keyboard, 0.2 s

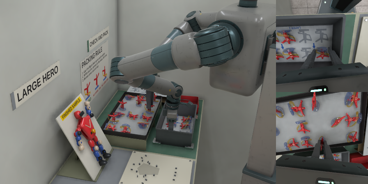R 82 799 1577, 0 100 0, 51 0 86, 13. L 184 885 1406, 0 100 0, -11 0 -99, 54. Base. Camera 907, 1 41 91, 100 -2 0

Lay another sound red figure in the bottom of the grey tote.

R> a1 r17 s9 k6 q2 l1 x3 L> a1 r28 w2 i1 e3 l1
